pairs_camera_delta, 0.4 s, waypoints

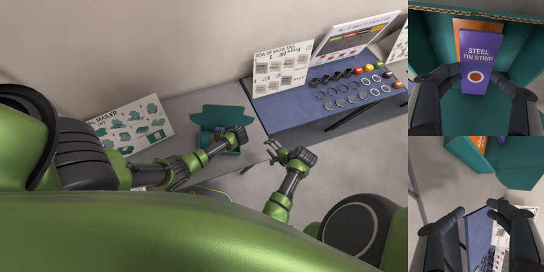R 352 60 907, -34 -39 86, -28 -83 -49, 39, tips 0 -29 145, 12 27 147, -12 27 146. L 92 9 980, 2 7 100, -100 -5 2, 50, tips 0 34 145, 12 -33 147, -12 -33 147. Base. Camera 1002, 0 -38 -92

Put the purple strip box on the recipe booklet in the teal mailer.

R: position x=+0 y=+0 z=+0 rotation rx=+0.1 ry=+0.3 rz=-0.1 grip=+1 thumb thumb_x=+0 thumb_y=+1 thumb_z=+0 index index_x=+0 index_y=+1 index_z=+0 middle middle_x=+0 middle_y=+0 middle_z=+0 | L: position x=+0 y=+19 z=+44 rotation rx=-6.8 ry=-0.3 rz=+0.1 grip=-14 thumb thumb_x=+0 thumb_y=-15 thumb_z=-3 index index_x=+0 index_y=+12 index_z=-2 middle middle_x=+0 middle_y=+12 middle_z=-2 | base forward=+0 left=+0 turn_left=+0.0
